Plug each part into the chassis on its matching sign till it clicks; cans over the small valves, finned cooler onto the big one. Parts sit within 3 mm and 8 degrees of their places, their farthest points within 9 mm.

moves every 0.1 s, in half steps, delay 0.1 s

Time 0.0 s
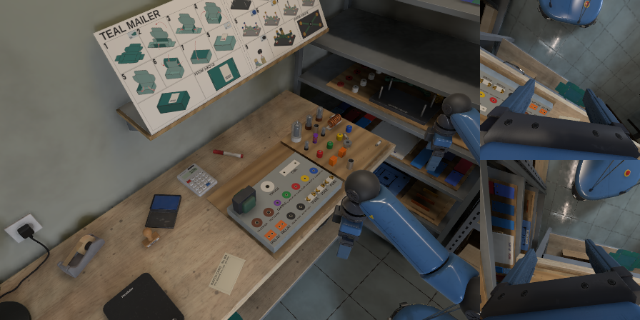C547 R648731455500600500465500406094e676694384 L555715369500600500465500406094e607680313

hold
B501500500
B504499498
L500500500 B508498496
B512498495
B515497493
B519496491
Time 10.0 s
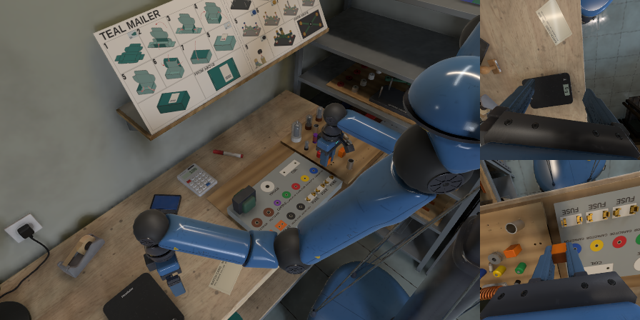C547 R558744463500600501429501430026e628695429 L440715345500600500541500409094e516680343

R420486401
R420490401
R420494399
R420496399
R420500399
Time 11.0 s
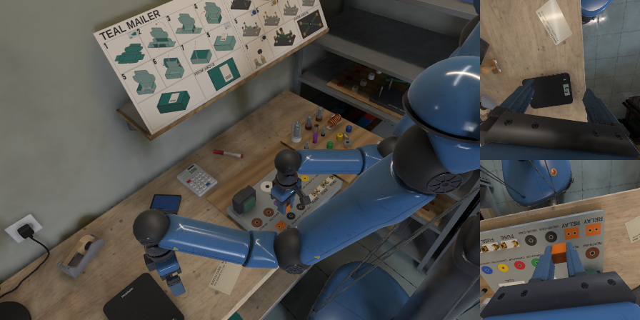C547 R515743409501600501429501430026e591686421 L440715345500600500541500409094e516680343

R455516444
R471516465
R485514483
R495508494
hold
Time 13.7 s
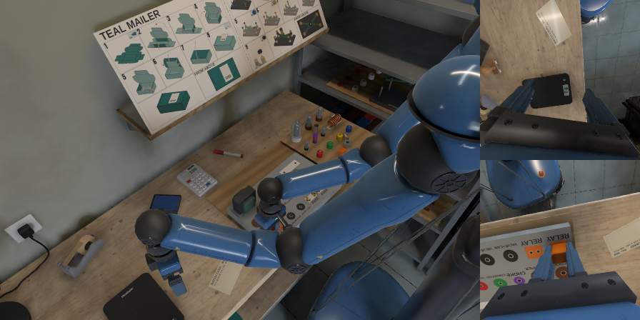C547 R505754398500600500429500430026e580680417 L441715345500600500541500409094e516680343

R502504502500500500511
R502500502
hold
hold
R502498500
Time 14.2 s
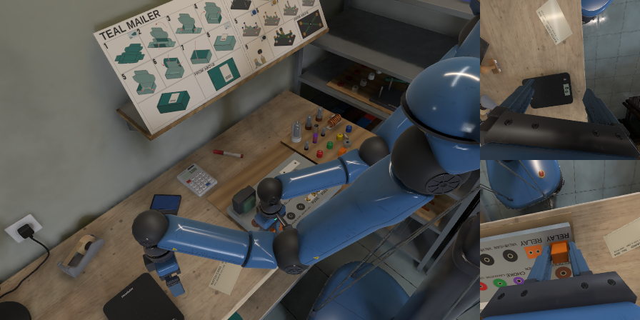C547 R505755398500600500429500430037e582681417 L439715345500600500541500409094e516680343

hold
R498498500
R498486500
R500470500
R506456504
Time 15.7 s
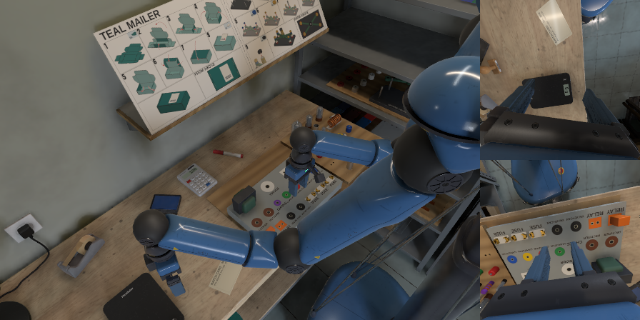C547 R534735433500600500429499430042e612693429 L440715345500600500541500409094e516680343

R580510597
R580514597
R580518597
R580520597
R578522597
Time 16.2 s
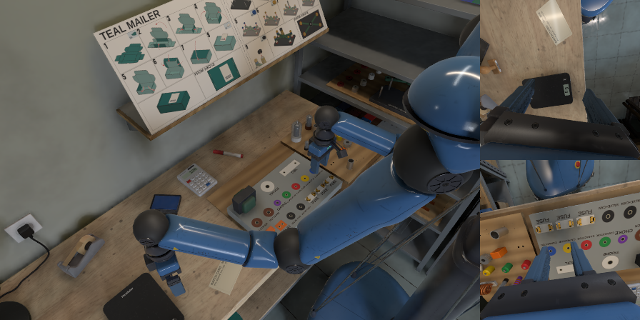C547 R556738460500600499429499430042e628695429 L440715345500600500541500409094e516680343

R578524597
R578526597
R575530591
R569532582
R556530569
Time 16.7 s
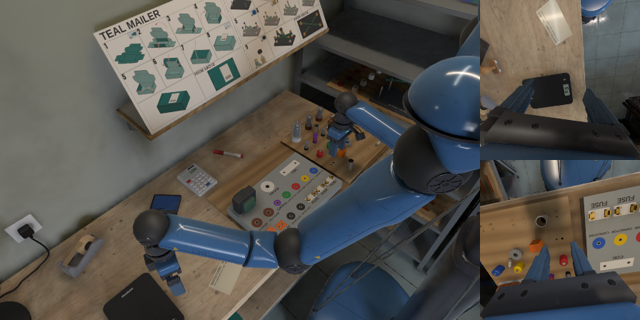C547 R577745484500600499429499430042e631695426 L440715345500600500541500409094e516680343

R542528554
R527524532
R515518517
R505510506
hold
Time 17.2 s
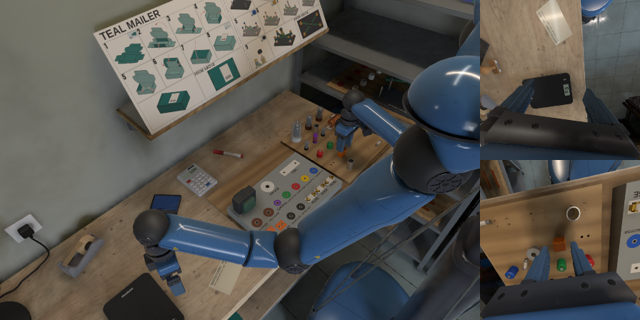C547 R583751493500600500429500430042e629695427 L440715345500600500541500409094e516680343

hold
hold
hold
R500512500
R500526500
R500532500
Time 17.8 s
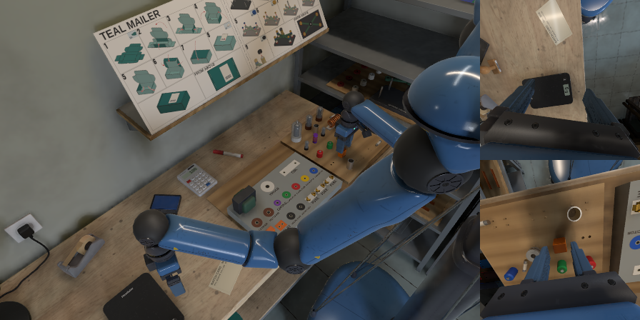C547 R583754493500600500429500430042e629695427 L440715345500600500541500409094e516680343

R500532500500500500493
R500528500
R500520500
hold
hold
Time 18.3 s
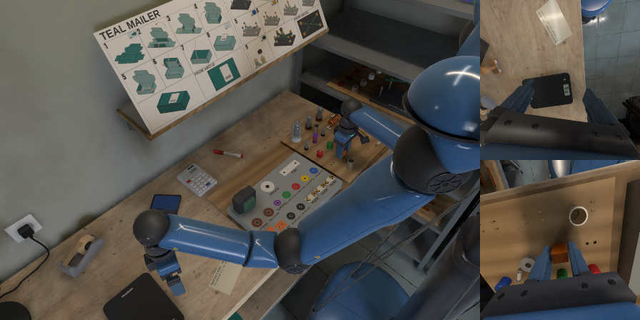C547 R583760492500600500429500430035e629695428 L440715345500600500541500409094e516680343

R500500500500500500465
hold
hold
hold
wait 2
R500486500
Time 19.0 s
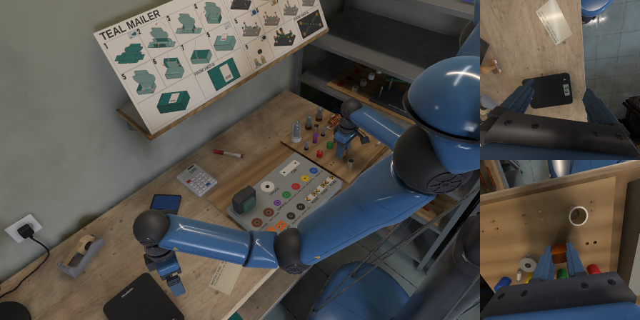C547 R583760492500600500429500430026e629695428 L440715345500600500541500409094e516680343

R498472498
R487464483
R471460463
R451460438
R435466416
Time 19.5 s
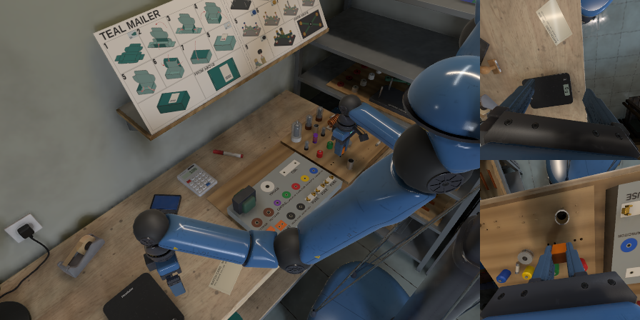C547 R577751485501600500429501430026e631695426 L440715345500600500541500409094e516680343

R427474408
R424478403
R422482403
R422486403
R422490403
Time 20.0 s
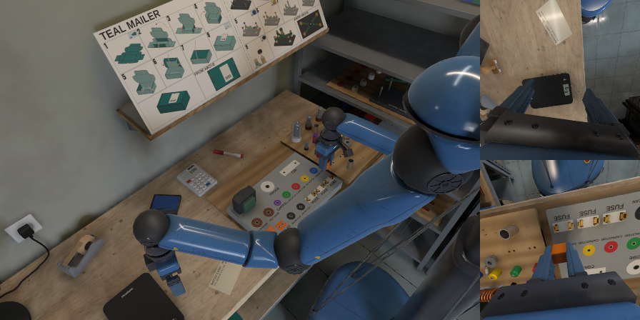C547 R556745458501600501429501430026e629695428 L440715345500600500541500409094e516680343

R420492403
R420494401
R420496399
R422498401
R422498403
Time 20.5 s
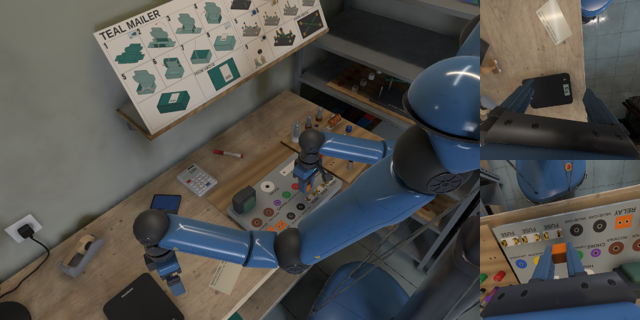C547 R534744431501600501429501430026e613693429 L440715345500600500541500409094e516680343

R424502405
R429506412
R442510427
R454512446
R471512467
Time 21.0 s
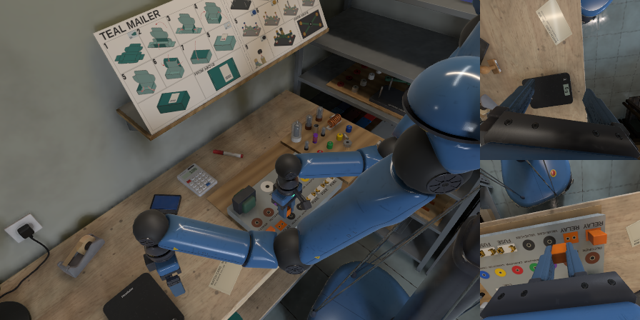C547 R517746410501600500429501430026e595688423 L439715345500600500541500409094e516680343

R485512483
R495508494
hold
hold
hold
hold
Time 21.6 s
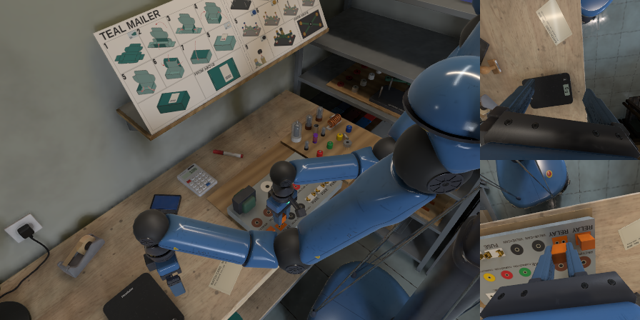C547 R515748407500600500429500430026e593687422 L440715345500600500541500409094e516680343

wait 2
R500508500
R500514500
R500516498
R500514498
R500514500
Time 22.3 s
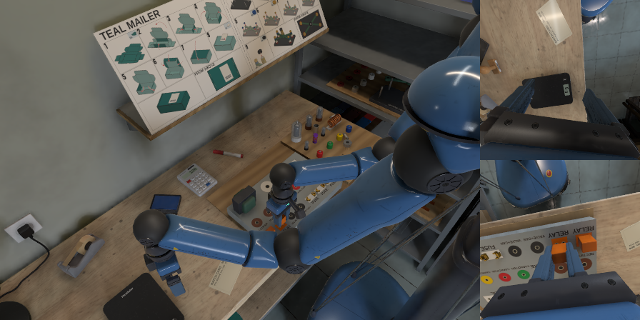C547 R515751407500600500429500430026e593687422 L440715345500600500541500409094e516680343

R500514500
R502516500
R500520500
R500526500
R502532502
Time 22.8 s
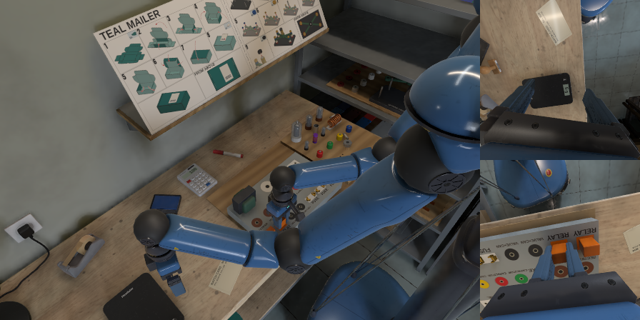C547 R515753407500600500429500430026e592687422 L440715345500600500541500409094e516680343

R502536502
R502538502
hold
hold
hold
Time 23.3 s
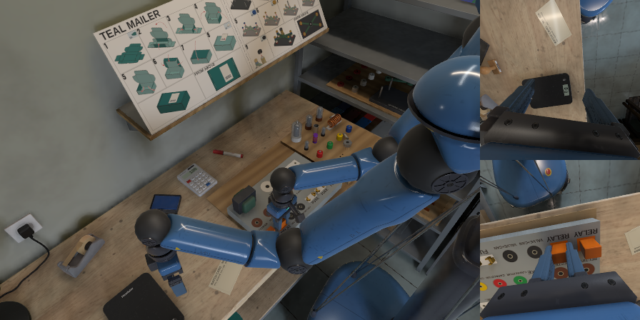C547 R515754407500600500429500430026e592687422 L440715345500600500541500409094e516680343

hold
R500516500500500500510
R500504500500500500511
R500502500
hold
hold
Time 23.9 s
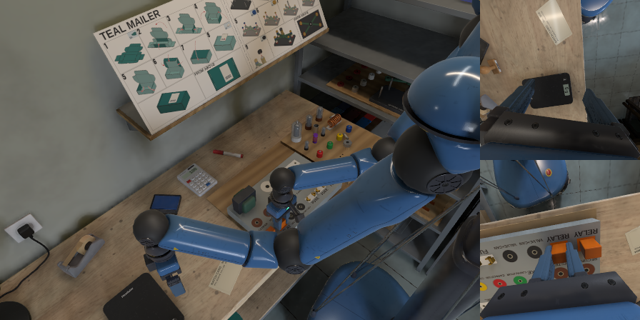C547 R515754407500600500429500430026e593687422 L439715345500600500541500409094e516680343

R500500500
hold
hold
hold
R502498500
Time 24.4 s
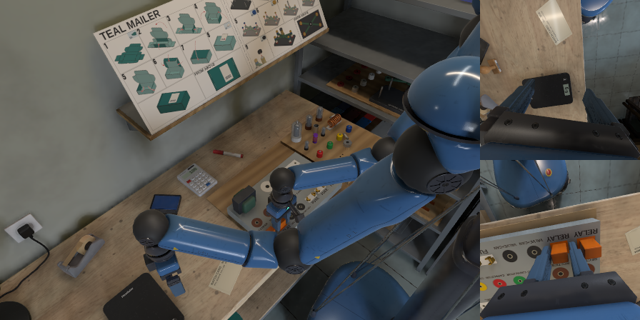C547 R515755407500600500429500430037e593687422 L439715345500600500541500409094e516680343

R502486500
R502470500
R500454502
R501446508
R509454531
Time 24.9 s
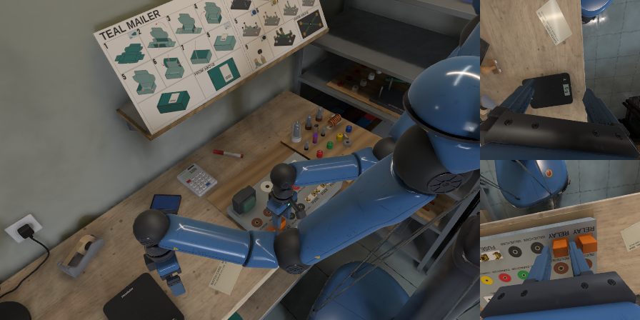C547 R515747408500600500429500430037e594687422 L440715345500600500541500409094e516680343

R519466560500500500509
R529472589
R533474609
R536478617
R536480617
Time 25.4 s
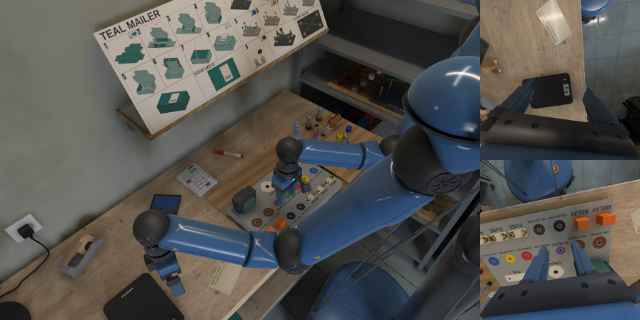C547 R521737429500600500429499430046e602691430 L440715345500600500541500409094e516680343

R536482617
R536484617
R536486619
R536490619
R536490619
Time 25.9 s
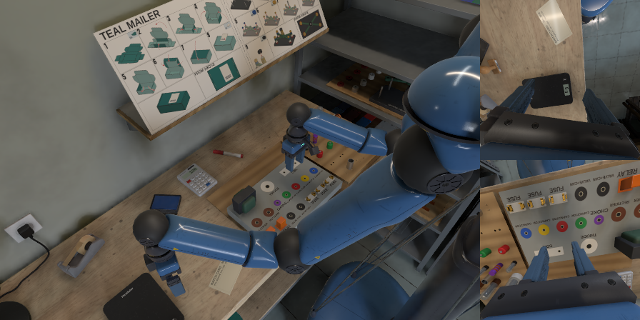C547 R532733462500600499429499430046e606691437 L440715345500600500541500409094e516680343

R536490621
R536494621
R536496619
R536498619
R536502619
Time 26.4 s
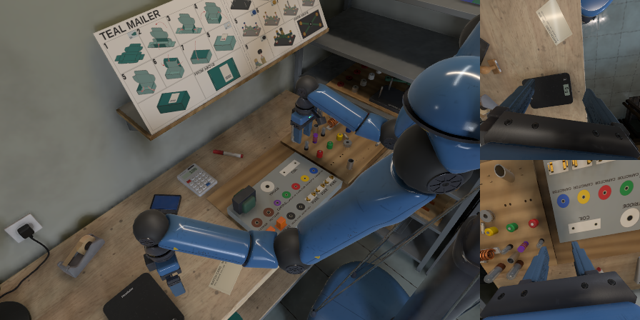C547 R542731495500600499429499430046e604689449 L440715345500600500541500409094e516680343

R536506621
R534508619
R533516609
R530522599
R522528576
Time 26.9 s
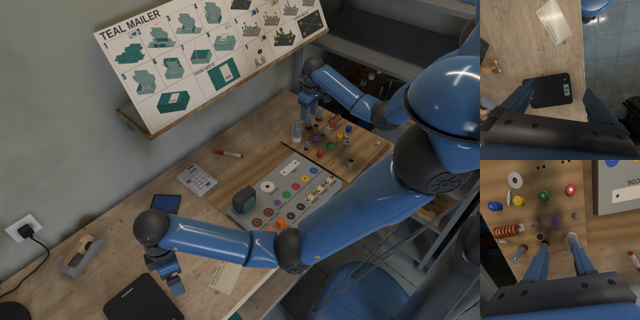C547 R552734526500600499429499430046e601682465 L440715345500600500541500409094e516680343

R515532555
R509530531
R503522512
R500512502
hold
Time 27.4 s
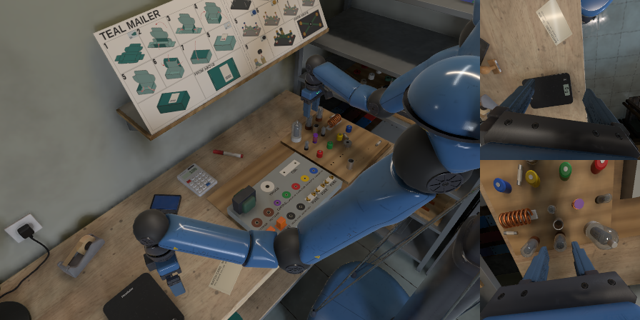C547 R555741537500600500429500430046e600679471 L440715345500600500541500409094e516680343

hold
hold
hold
R498512502
R498526502
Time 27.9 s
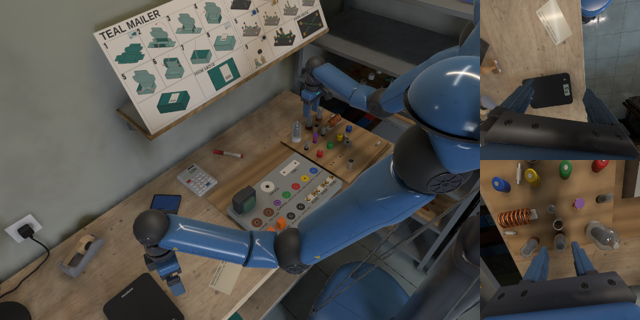C547 R555743537500600500429500430046e600679471 L440715345500600500541500409094e516680343

R498534500
R498536500
R498536500
R500534500500500500493
R500526500
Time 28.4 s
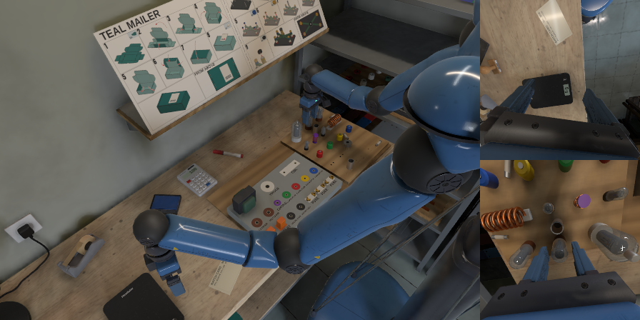C547 R554753537500600500429500430046e598677472 L440715345500600500541500409094e516680343

R500516500
R500508500
hold
hold
R502500500500500500461
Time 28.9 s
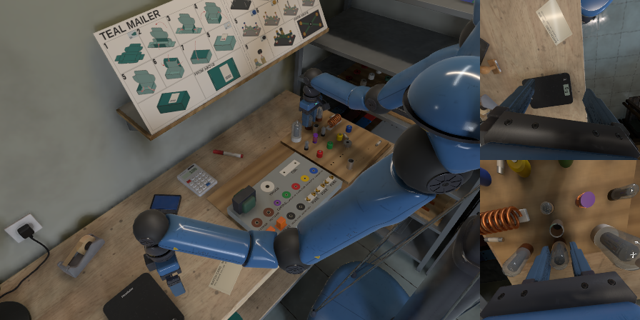C547 R554755537500600500429500430039e598677473 L440715345500600500541500409094e516680343

hold
hold
hold
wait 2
R500486500
R500470498
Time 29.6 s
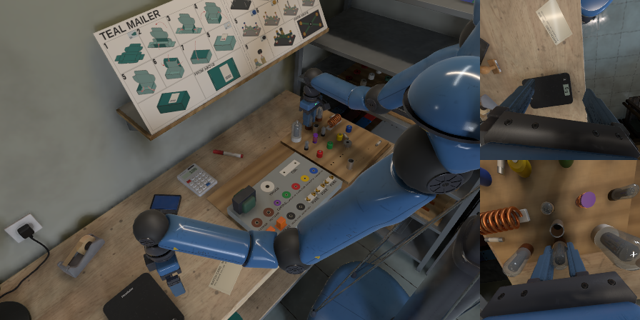C547 R554754537500600500429500430028e598677473 L440715345500600500541500409094e516680343

R500448498
R500432496
R499428486
R498434472500500500500
R498440458
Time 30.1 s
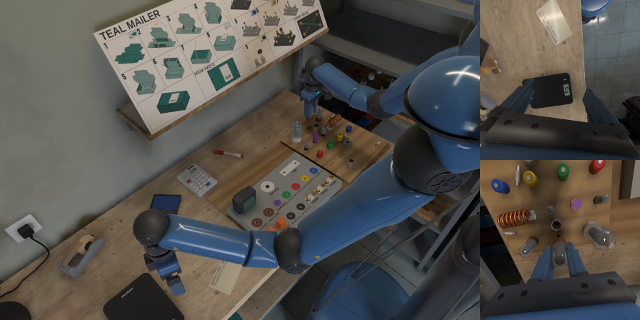C547 R554737534500600500429500430028e600681468 L440715345500600500541500409094e516680343

R497446444500500500500
R494450425502500502500
R492456407
R489464393504500504500
R485470386503500506500
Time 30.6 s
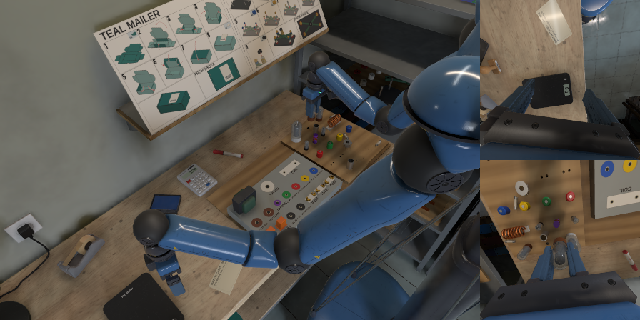C547 R552724512498600503429501430028e605688453 L440715345500600500541500409094e516680343

R482476382503500506500
R476484380503500508500
R470492379501500508500
R464496381499500506500
R458500384496500504500
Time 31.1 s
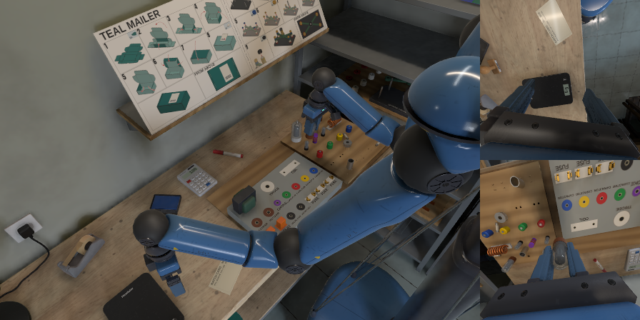C547 R545720479491599507429498430028e613693438 L440715345500600500541500409094e516680343

R453504388
R445508389494500499500
R439512391492500497500
R434516396492500495500
R428518398495500494500
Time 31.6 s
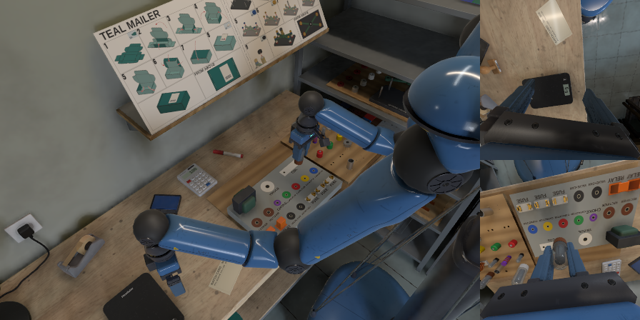C547 R530722449493600502429496430028e607692433 L440715345500600500541500409094e516680343

R422520401497500492500
R420524405497500494500
R417530411498500496500
R415534415498500498500
R418538421498500498500
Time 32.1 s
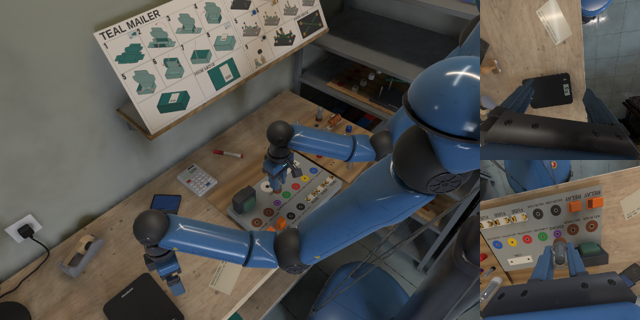C547 R508729424500600500429500430028e587685427 L440715345500600500541500409094e516680343

R428542430
R442546445
R459544462
R478534480
R493524493
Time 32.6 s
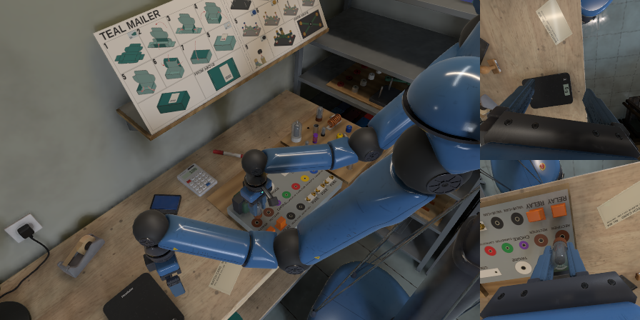C547 R494741411500600500429500430028e573676421 L439715345500600500541500409094e516680343

R498512498
hold
hold
hold
hold
hold
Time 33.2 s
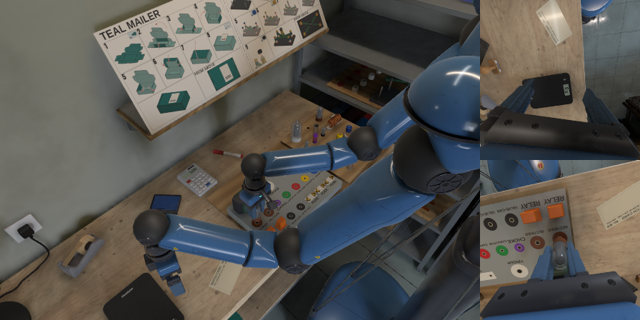C547 R494742411500600500429500430028e573675421 L440715345500600500541500409094e516680343

hold
R500508500
R500516500
R500516500
R502514500
